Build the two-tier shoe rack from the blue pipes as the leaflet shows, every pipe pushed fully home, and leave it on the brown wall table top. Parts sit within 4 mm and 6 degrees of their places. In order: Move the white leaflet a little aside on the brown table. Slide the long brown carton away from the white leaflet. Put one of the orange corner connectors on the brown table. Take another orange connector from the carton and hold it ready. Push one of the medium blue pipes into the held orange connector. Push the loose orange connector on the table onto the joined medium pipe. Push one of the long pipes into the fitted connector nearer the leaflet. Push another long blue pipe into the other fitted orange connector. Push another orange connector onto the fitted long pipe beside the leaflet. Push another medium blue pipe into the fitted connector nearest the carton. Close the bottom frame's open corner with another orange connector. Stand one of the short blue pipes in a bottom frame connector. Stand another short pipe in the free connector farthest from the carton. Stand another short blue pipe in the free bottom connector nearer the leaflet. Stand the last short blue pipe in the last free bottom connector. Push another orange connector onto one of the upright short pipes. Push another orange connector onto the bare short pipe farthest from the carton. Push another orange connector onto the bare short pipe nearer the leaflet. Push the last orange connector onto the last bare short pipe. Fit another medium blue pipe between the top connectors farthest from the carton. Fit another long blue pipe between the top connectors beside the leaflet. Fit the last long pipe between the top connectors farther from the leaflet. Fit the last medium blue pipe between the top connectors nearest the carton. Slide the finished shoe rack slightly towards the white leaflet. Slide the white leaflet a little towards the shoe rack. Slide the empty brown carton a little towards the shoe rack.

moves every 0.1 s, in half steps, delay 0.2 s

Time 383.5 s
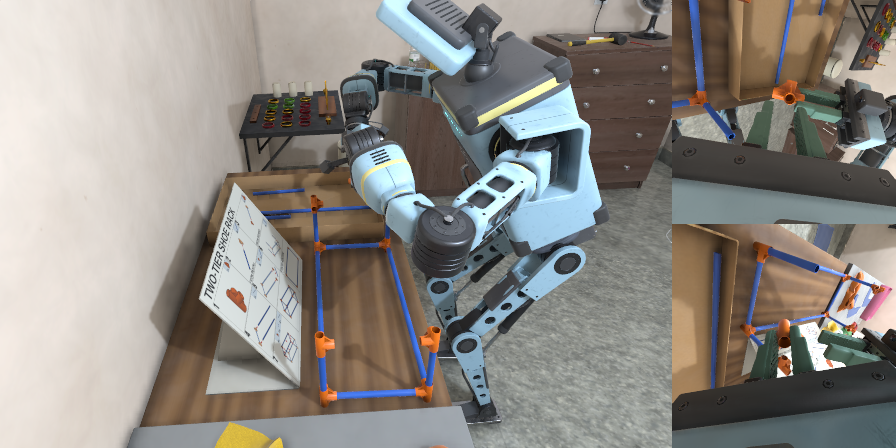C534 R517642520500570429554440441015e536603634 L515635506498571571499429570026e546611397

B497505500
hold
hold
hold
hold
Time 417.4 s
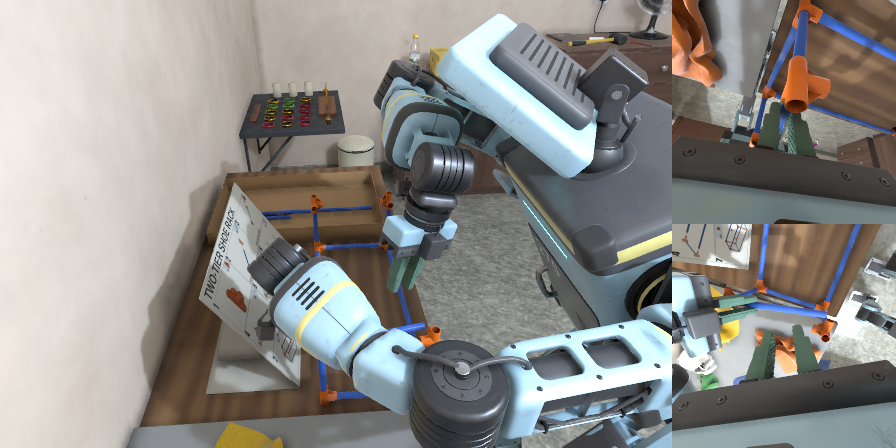C534 R527625387477597495590523536022e535566467 L504652381548587510479500598011e531605320

R513498505487568490500
R513500505489570489500
R513500505488570491500
R514500503490570492500
R513500505491570490500e511482500
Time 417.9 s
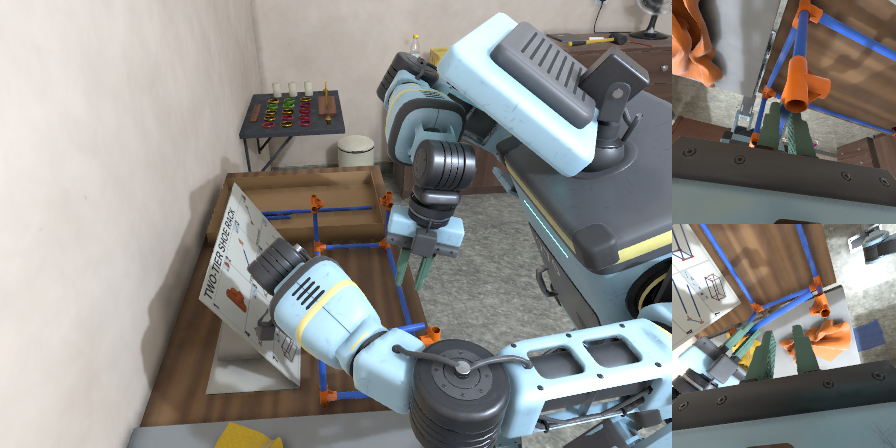C534 R530625388483598497594515470022e537562467 L504652381548587510479500598011e531604320

R514502503491570490500
R513502505492570493500
R513502505493570491500
R513502505495570492500
R512500502495570492500
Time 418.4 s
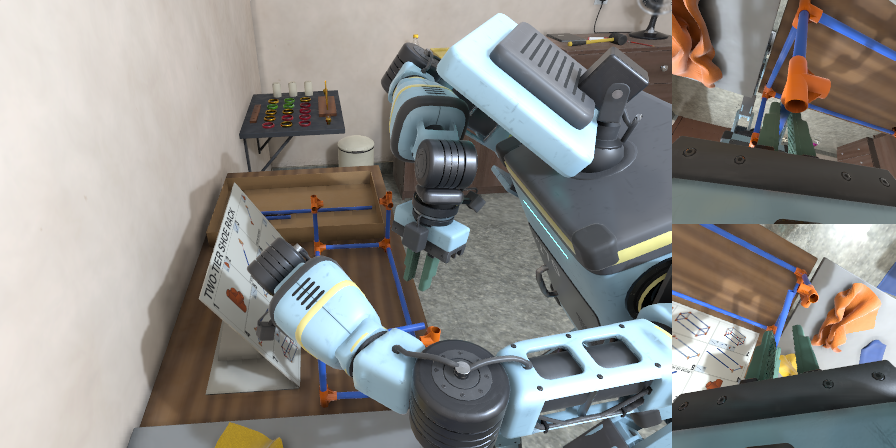C534 R534625389488599498555505417022e540558467 L504652381548587510479500598011e531604320

R514502503495570492500
R513504505497570492500e502498501
R513504505498570493500e498502499
R514506503498570493500e505492498
R514510503498570493500e501500498
